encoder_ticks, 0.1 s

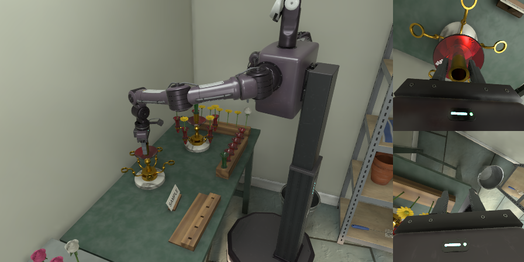R joints 100 84 -123 104 -67 -4 -21, 373 -446 191, 0 0 -100, -78 -62 0, 44. L joints 82 42 -98 57 -75 2 140, 578 367 197, 0 1 -100, -57 82 1, 44. Torso joints 851. Base. Camera -299 1187 984, 49 -71 -51, -83 -56 -3
3181,3007,651,3226,1285,1998,1815,44,2978,2531,933,2695,1190,2070,3640,44,851,0,0,2048

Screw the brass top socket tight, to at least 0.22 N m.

3181,3007,651,3226,1285,1998,1815,44,2976,2534,935,2698,1192,2073,3639,29,851,0,0,2048
